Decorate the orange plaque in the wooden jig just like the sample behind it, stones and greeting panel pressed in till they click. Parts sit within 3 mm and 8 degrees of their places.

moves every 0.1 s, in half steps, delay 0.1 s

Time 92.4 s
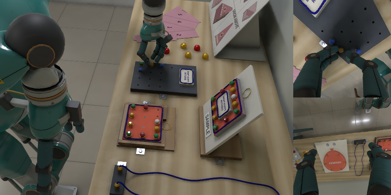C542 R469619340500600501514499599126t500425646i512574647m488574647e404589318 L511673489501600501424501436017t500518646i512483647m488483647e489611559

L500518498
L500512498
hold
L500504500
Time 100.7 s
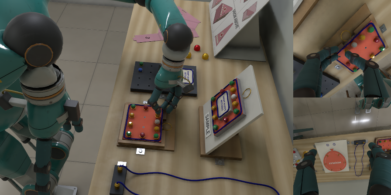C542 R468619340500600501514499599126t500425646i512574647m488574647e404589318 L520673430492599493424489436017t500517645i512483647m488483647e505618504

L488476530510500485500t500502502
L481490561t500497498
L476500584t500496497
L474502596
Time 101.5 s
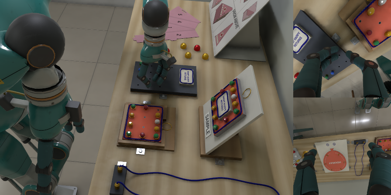C542 R469619340500600501514499599126t500425646i512574647m488574647e404589318 L511669459502600500424501436017t500518646i512483647m488483647e502614532

L472500600e458482596
L473502592
L475502578
L483506559500500502500
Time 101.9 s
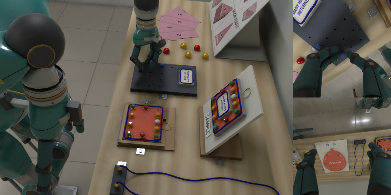C542 R469619340500600501514499599126t500425646i512574647m488574647e404589318 L505669480502600500424501436017t500518646i512483647m488483647e493611553

L491512537
L494520519
L497526506
L500524502
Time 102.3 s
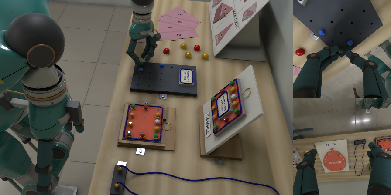C542 R469619340500600501514499599126t500425646i512574647m488574647e404589318 L502672489501600500423501436017t500518646i512483647m488483647e487611562

L502520500
L502512500
L500506500
hold
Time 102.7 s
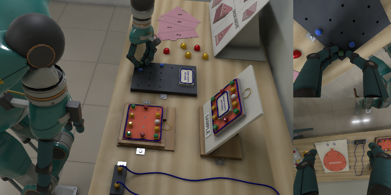C542 R469619340500600501514499599126t500425646i512574647m488574647e404589318 L502676489501600500423501436017t500518646i512483647m488483647e487613562

hold
Lt500495500i500505500m500506500
hold
Lt500494500i500505500
Lt500494500i500506500m500506500
Lt500494500i500506500m500506500
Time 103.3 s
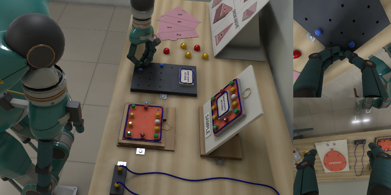C542 R469619340500600501514499599126t500425646i512574647m488574647e404589318 L502676489501600500423501436008t500513646i512488647m488488647e487613562

L500504500t500499500i500506500m500501500
Lt500497499i500501500m500503499
Lt500496498i500501499m500504498
Li500500499
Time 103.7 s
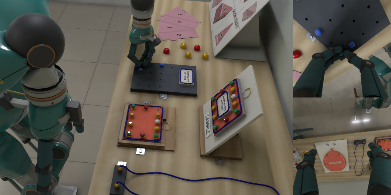C542 R469619340500600501514499599126t500425646i512574647m488574647e404589318 L502676489501600500423501436005t500512646i512492647m488488648e487613562

hold
hold
L500500500
L500494500
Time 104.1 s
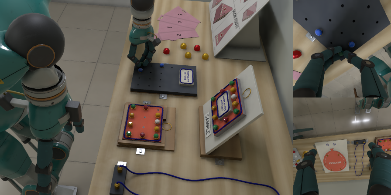C542 R469619340500600501514499599126t500425646i512574647m488574647e404589318 L502676489501600500423501436004t500511646i512491647m488488647e487613562

L500486500
L500478500
L500472500
L500470500
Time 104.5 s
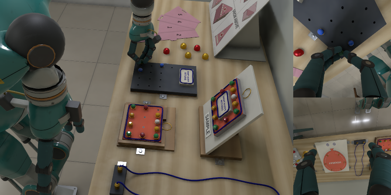C542 R469619340500600501514499599126t500425646i512574647m488574647e404589318 L502672489501600500423501436004t500511646i512491647m488488647e487612562

L500482500
L500494500
hold
hold
L505498479
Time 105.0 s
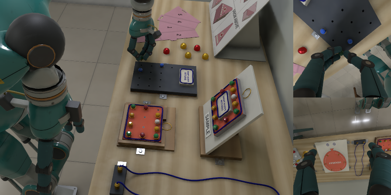C542 R469619340500600501514499599126t500425646i512574647m488574647e404589318 L502669489501600500423501436004t500511646i512491647m488488647e487610562

L511496456
L518498431e544506434
L522500415
L523500406
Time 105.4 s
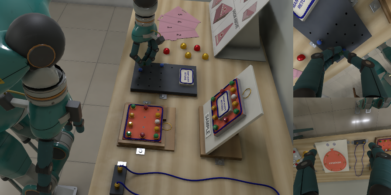C542 R469619340500600501514499599126t500425646i512574647m488574647e404589318 L505669478501600500423501436004t500511646i512491647m488488647e493611554

L522500404
L522500404
L522500404
L523500406
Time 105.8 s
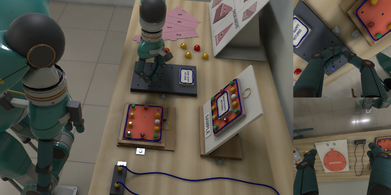C542 R469619340500600501514499599126t500425646i512574647m488574647e404589318 L510669457500600501424501436004t500511646i512491647m488488647e502614533

L523500408
L520500419
L516500436500500498500
L511504456
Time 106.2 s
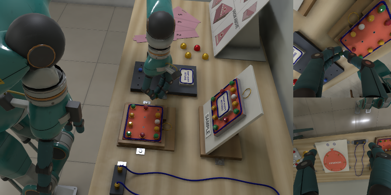C542 R469619340500600501514499599126t500425646i512574647m488574647e404589318 L515669439500600501424500436004t500511646i512491647m488488647e505615513

L507510475
L503516490
L500522496
L500516500
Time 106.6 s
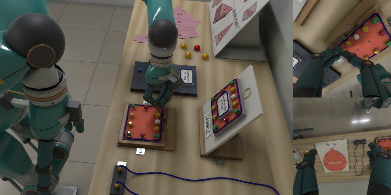C542 R469619340500600501514499599126t500425646i512574647m488574647e404589318 L516672434501600501424501436004t500511646i512491647m488488647e505616506

hold
hold
hold
L500502498
L500504498
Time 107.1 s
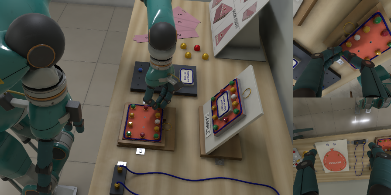C542 R469619340500600501514499599126t500425646i512574647m488574647e404589318 L516673434501600500424501436004t500511646i512491647m488488647e505617507

L500510500
L500514500
L500510500
hold
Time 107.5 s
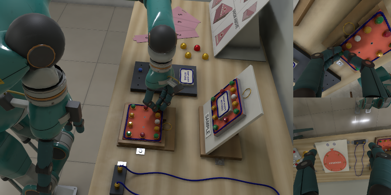C542 R469619340500600501514499599126t500425646i512574647m488574647e404589318 L516675433501600500424501436004t500511646i512491647m488489647e505618506

hold
Lt500498500m500502500
Lt500499500i500501500m500500501
Lt500502500i500498500m500498500
Lt500503500i500497500m500497500
